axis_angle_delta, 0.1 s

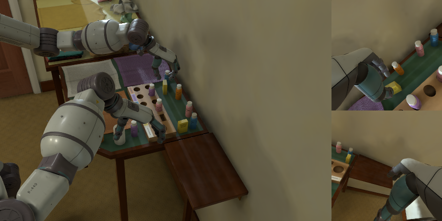R 599 -309 233, 0 0 -100, 96 -28 0, 119, tips 21 -14 152, 30 130 154, 6 130 155. L 851 133 101, 0 0 -100, -97 23 0, 33, tips 21 -32 153, 30 -84 155, 6 -85 154. Base. Camera 379 -1128 1134, 26 68 -68, 94 -33 3

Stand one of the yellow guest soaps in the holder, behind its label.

right position: 0.0 0.0 0.0
left position: 0.2 0.2 -2.5; rotation: -0.47 -0.65 -0.60 0.5; thumb: 0.0 0.0 0.0; index: 0.0 0.0 0.0; middle: 0.0 0.0 0.0
base: 0.0 0.0 0.0
